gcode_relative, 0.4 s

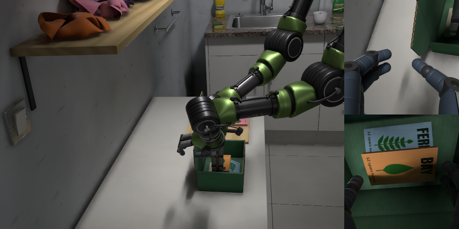R 506 -27 63, 1 0 -100, 26 97 0, 119, tips 0 -69 145, 12 67 146, -12 67 146. L 619 148 200, 37 -65 -66, -87 2 -50, 31, tips 0 25 145, 12 -24 147, -12 -24 147. Base. Camera 719 1266 822, -4 -91 -40, -99 8 -8

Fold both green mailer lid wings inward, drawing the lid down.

T1 G91 G1 X-27.1 Y-24.7 Z57.2 A-1.0 B-9.8 C1.7 S83.4
T1 M100 (thumb) 0.0 18.7 0.2
T1 M100 (index) 0.0 -17.3 0.1
T1 M100 (middle) 0.0 -18.2 0.1
T2 G91 G1 X-0.5 Y0.0 Z0.3 A0.0 B0.0 C0.0 S31.6
